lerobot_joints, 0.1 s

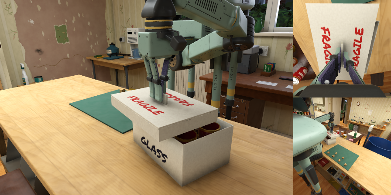R joints -69 109 74 81 -107 -108 91, 712 231 1039, 0 0 -100, -95 32 0, 5. Torso joints 617. Base. Camera 1115 535 1208, -71 -61 -34, -64 76 -3
{"j1.pos": -69.0, "j2.pos": 109.0, "j3.pos": 73.5, "j4.pos": 81.3, "j5.pos": -107.1, "j6.pos": -108.0, "j7.pos": 90.9, "grip.pos": 4, "t1.pos": 617.4, "forward.pos": 0.0, "left.pos": 0.0, "turn_left.pos": 0.0}

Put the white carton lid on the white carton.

{"j1.pos": -73.5, "j2.pos": 107.8, "j3.pos": 72.0, "j4.pos": 83.9, "j5.pos": -107.0, "j6.pos": -109.0, "j7.pos": 92.6, "grip.pos": 0, "t1.pos": 617.5, "forward.pos": -0.1, "left.pos": 0.2, "turn_left.pos": 0.0}
